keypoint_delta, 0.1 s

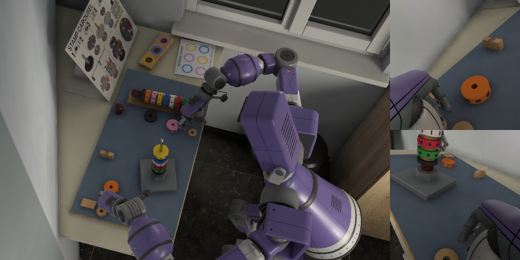R 167 1507 952, 13 94 -31, -93 0 -38, 27, tips 16 18 106, 16 76 108, 6 44 74, -10 40 66. L -103 1505 613, 8 99 12, 84 0 -54, 27, tips 16 -18 106, 16 -76 107, 6 -43 75, -10 -40 66. Base. Camera 1539, 10 84 53, 99 -12 0

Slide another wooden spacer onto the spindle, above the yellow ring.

R500500500t500500500i500501500m500500499r500500500 L498501499504500497496500502t500500500i500501500m499500500r500499500 B500500500
